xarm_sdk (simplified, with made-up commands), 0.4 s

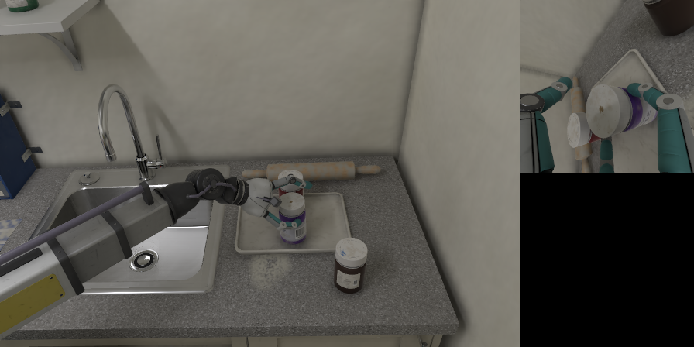R 531 -640 1023, 29 -79 -54, -18 51 -84, 84, tips 0 -64 146, 38 20 147, -39 20 147. Camera -250 -620 1717, 80 6 -60, 2 -100 -6
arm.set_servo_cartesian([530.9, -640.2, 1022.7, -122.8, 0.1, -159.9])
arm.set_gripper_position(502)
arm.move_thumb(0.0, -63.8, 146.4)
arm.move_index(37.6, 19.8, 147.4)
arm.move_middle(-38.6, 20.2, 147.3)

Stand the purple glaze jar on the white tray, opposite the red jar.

arm.set_servo_cartesian([530.5, -639.5, 1022.6, -122.9, 0.2, -159.9])
arm.set_gripper_position(567)
arm.move_thumb(0.0, -63.0, 146.7)
arm.move_index(52.6, 27.8, 147.4)
arm.move_middle(-53.6, 28.2, 147.3)
